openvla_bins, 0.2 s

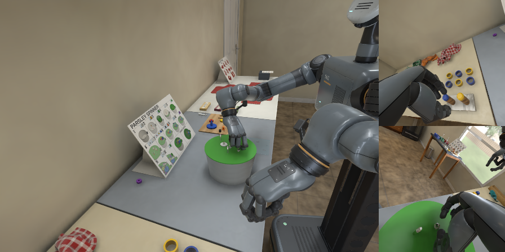R 207 90 880, 8 88 47, 19 45 -87, 11, tips 17 27 107, 26 66 109, 6 44 70, -13 41 62. L 158 179 436, 8 87 48, 99 -13 7, 23, tips 16 -27 124, 25 -67 125, 6 -67 125, -13 -40 66. Base. Camera 662, -7 -88 -47

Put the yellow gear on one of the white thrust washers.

128 110 143 130 147 138 46 128 125 128 128 131 128 128 128 130 128 128 129 128 128 128 128 128 128 62 128 128 128 128 128 128 128 128 128 128 128 128 128 128 128
